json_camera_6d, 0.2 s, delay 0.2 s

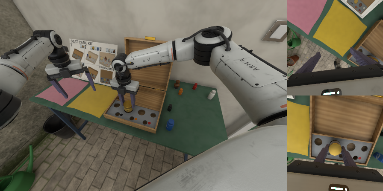R -89 51 596, 0 70 72, 95 22 -21, 53. L -340 -20 557, 0 69 72, 91 -29 28, 128. Base. Head -24 46. Camera 537, 0 -69 -72
{"right": {"position": [-0.089, 0.051, 0.596], "rotation": [0.310, -0.683, 0.662, 0.951, 0.223, -0.215], "gripper": 0.053}, "left": {"position": [-0.340, -0.020, 0.557], "rotation": [-0.406, -0.659, 0.633, 0.914, -0.293, 0.281], "gripper": 0.128}, "base": [0.000, 0.000, 0.000], "head": [-0.419, 0.804]}

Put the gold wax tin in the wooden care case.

{"right": {"position": [-0.089, 0.067, 0.613], "rotation": [0.310, -0.683, 0.661, 0.951, 0.223, -0.215], "gripper": 0.046}, "left": {"position": [-0.341, -0.019, 0.557], "rotation": [-0.407, -0.659, 0.633, 0.914, -0.293, 0.282], "gripper": 0.128}, "base": [0.000, 0.000, 0.000], "head": [-0.419, 0.804]}
